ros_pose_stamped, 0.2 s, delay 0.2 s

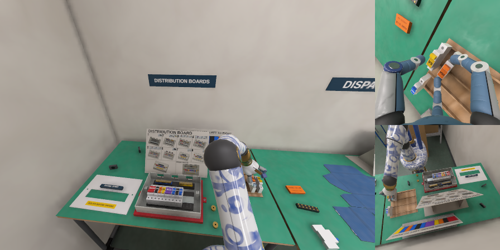R 519 -196 93, 0 -54 -84, 0 84 -54, 59, tips 0 -37 147, 32 19 147, -33 19 147. Base. Camera 30 158 720, 86 6 -51, 7 -100 0
pose: {position: {x: 0.5187, y: -0.1959, z: 0.0928}, orientation: {x: 0.001, y: 0.960, z: -0.280, w: 0.002}}
gripper: {position: 0.0588}
thumb: {thumb_x: 0.0000, thumb_y: -0.0367, thumb_z: 0.1468}
index: {index_x: 0.0323, index_y: 0.0190, index_z: 0.1469}
middle: {middle_x: -0.0330, middle_y: 0.0189, middle_z: 0.1467}
base: {forward: 0.0000, left: 0.0000, turn_left: 0.000}

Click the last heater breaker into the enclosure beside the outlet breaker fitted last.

pose: {position: {x: 0.5188, y: -0.1958, z: 0.0895}, orientation: {x: 0.001, y: 0.960, z: -0.280, w: 0.003}}
gripper: {position: 0.0455}
thumb: {thumb_x: 0.0000, thumb_y: -0.0298, thumb_z: 0.1464}
index: {index_x: 0.0260, index_y: 0.0153, index_z: 0.1467}
middle: {middle_x: -0.0266, middle_y: 0.0157, middle_z: 0.1464}
